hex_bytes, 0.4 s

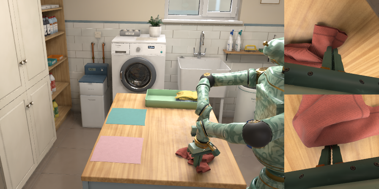R 319 763 1191, -2 98 -21, -100 0 8, 6. L 271 759 1059, -7 99 14, -92 0 -39, 3. Base. Camera 778, 0 36 93, 100 -1 0

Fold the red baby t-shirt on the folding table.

7B881075F800800800EFE7CF80D76281B821873FBC800800800
